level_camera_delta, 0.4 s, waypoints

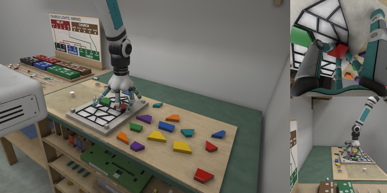R -85 389 690, 1 100 0, 46 0 -89, 37, tips 0 -27 146, 105 -34 136, 16 22 146, -15 21 146, -109 -35 133. Base. Camera 438, 2 44 90, 100 -5 0

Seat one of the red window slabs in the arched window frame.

R500501500500500500502t500499500i500500500m500501500r499501500l500500500 B500500500
